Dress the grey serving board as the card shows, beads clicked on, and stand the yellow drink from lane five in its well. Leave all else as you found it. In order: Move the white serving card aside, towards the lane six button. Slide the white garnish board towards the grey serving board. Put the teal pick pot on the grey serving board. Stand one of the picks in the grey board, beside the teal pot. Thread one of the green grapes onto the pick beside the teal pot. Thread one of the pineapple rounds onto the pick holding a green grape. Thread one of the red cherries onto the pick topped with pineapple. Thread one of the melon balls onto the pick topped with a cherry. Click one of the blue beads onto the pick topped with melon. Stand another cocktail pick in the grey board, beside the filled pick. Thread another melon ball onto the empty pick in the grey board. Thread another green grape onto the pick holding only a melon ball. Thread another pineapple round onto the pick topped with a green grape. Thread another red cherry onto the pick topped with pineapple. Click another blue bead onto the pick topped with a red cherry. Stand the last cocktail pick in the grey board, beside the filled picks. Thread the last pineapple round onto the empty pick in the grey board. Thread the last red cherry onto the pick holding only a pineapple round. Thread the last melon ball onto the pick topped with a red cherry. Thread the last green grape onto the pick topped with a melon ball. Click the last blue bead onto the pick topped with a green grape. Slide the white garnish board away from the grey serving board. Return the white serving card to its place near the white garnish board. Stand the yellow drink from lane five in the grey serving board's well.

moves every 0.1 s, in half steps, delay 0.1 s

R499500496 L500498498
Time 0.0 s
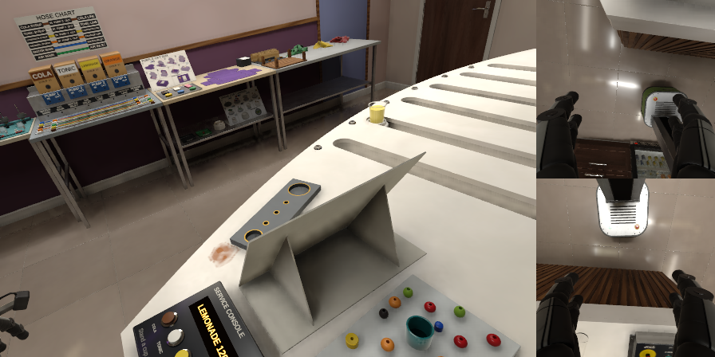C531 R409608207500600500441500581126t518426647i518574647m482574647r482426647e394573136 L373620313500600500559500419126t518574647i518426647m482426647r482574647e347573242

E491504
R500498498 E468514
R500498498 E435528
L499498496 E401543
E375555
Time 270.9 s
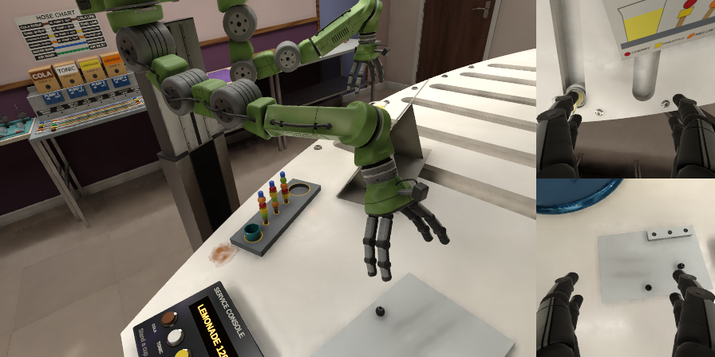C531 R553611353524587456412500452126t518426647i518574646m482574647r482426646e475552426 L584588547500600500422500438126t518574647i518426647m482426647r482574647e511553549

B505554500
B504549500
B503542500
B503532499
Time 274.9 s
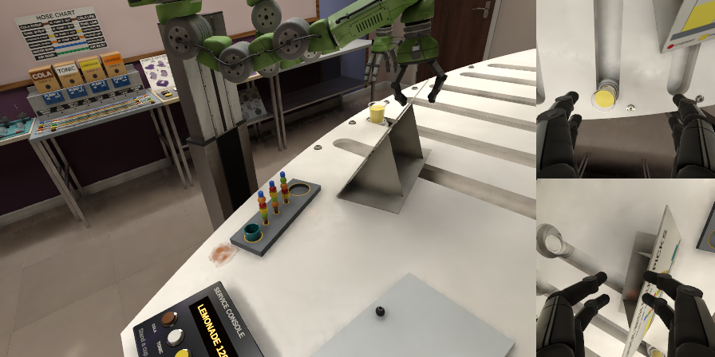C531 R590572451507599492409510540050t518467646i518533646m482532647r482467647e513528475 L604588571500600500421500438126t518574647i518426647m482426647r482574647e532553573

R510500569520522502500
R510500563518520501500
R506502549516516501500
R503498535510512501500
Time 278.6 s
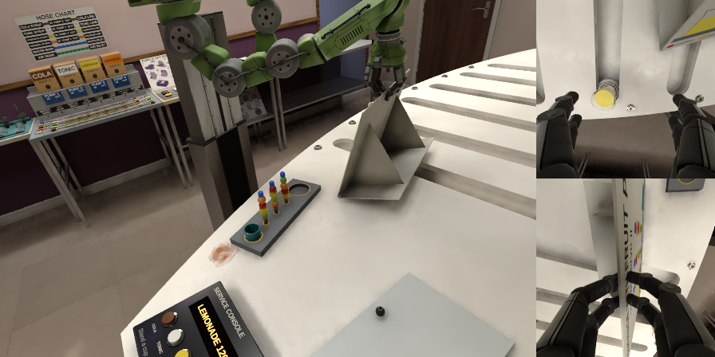C531 R577576481506600507419501558000t518494645i518508646m482507646r482493645e500542487 L604588571500600500421500438126t518574647i518426647m482426647r482574647e532552573

R461464524
R482458511t500511495r500518491
R493470502e499458499 Le503504500
hold
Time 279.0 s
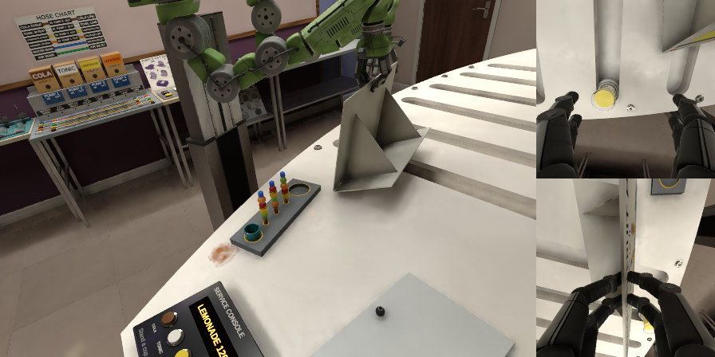C531 R571571486506600507419501558000t518494645i518508646m482507646r482493645e497539488 L604588571500600500421500438126t518574647i518426647m482426647r482574647e532552573

hold
R496498499
R493496496
R483494480500502500500
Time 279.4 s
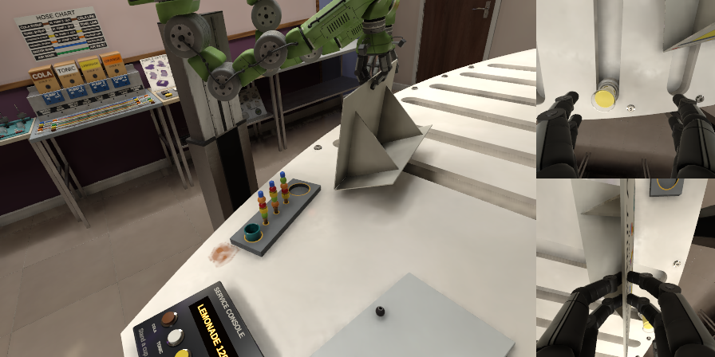C531 R571570485505600507419500558000t518494645i518508646m482507646r482493645e496536488 L604588571500600500421500438126t518574647i518426647m482426647r482574647e532553573

R471494457500506500500
R459494430500508500500
R446496410500510500500
R440494399500512500500
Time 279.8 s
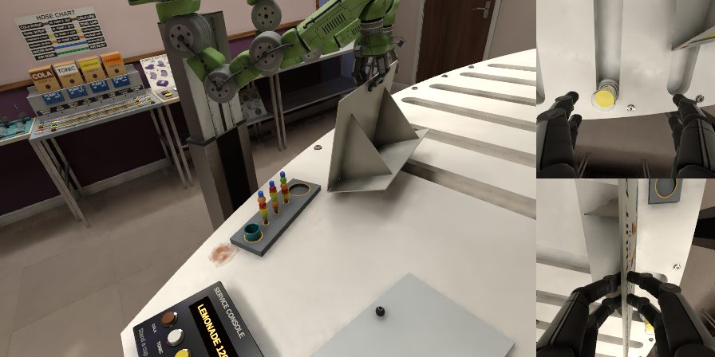C531 R565569475505600507421500561000t518494645i518508646m482507646r482493645e490536483 L604588571500600500421500438126t518574647i518426647m482426647r482574647e532553573

R437492397500512500500
R439492398500512500500
R439494398499514501500e470504462
R437496399499514501500e473504462
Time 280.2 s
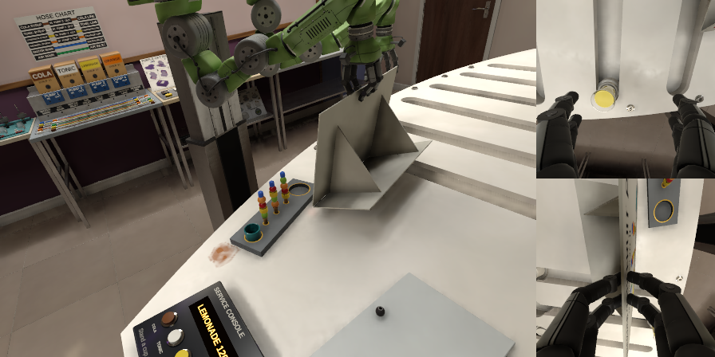C531 R553568454507600507427500568000t518494645i518508646m482507646r482493645e482536475 L604588571500600500421500438126t518574647i518426647m482426647r482574647e532553573

R438496402499514501500e473498462
R439496406500512500500e476494464
R442498415500510500500m500479489r500517492e479496467
R444498419499510501500e482494467 Le503502500
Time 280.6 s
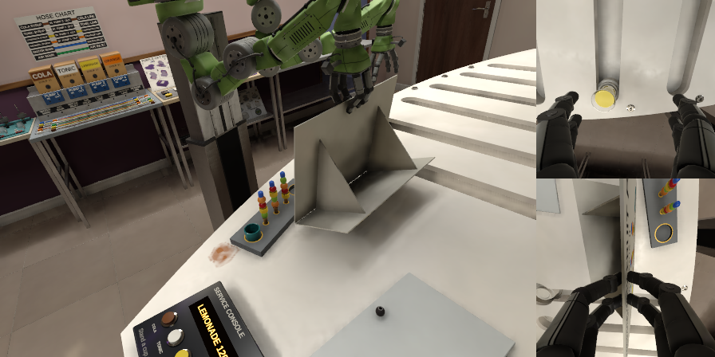C531 R541568434507600507433500575000t518494645i518508646m482507646r482493645e476535468 L604588571500600500421500438126t518574647i518426647m482426647r482574647e532553573

R444498419499510501500
R443500420499510501500
R444500422500510500500
R444498422499510499500
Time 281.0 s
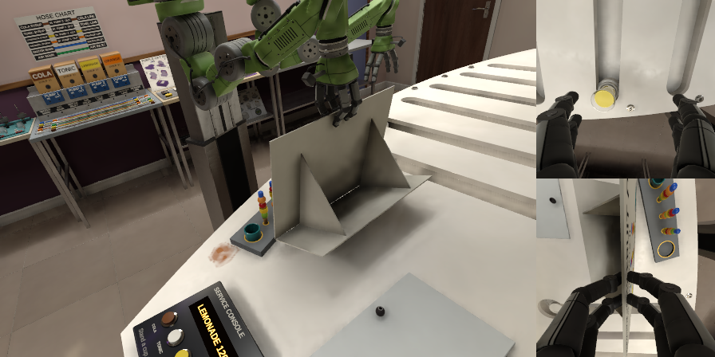C531 R530568417507600506439499579000t518494645i518508646m482507646r482493645e472534461 L604588571500600500421500438126t518574647i518426647m482426647r482574647e532553573

R443500423499510499500i500480489m500479488
R440500423497510500500
R441500425499510501500
R446500429499510501500
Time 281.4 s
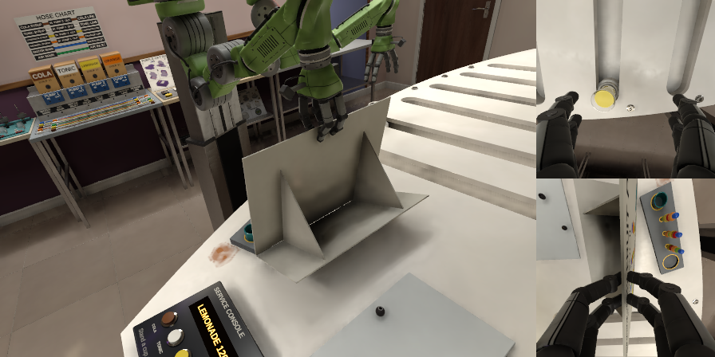C531 R520569403508600506444500583000t518494645i518508646m482507646r482493645e469534455 L604588571500600500421500438126t518574647i518426647m482426647r482574647e532553573

R452504437499508499500
R467516456499506499500
R482526475
R499528480
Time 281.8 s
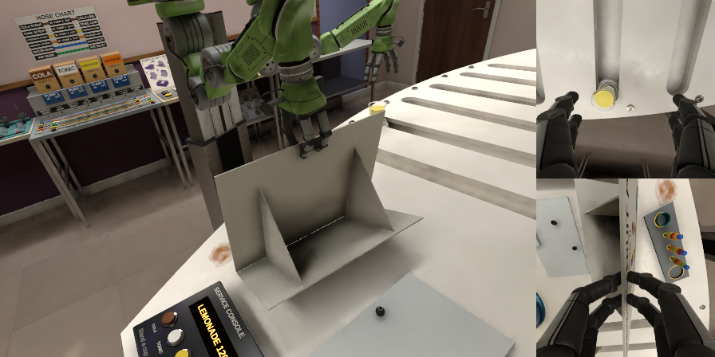C531 R511572389508600506449499586000t518494645i518508646m482507646r482493645e466536447 L604588570500600500421500438126t518574647i518426647m482426647r482574647e532553573

R513524474
R525518461
R530514452
R530514449
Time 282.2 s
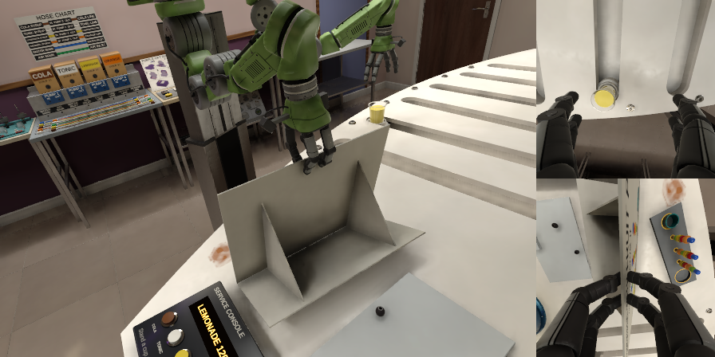C531 R513577384507600506449499586000t518494645i518508646m482507646r482493646e469538442 L604588571500600500421500438126t518574647i518426647m482426647r482574647e532553573

R527516449
R526520454
R525522458
R522520464
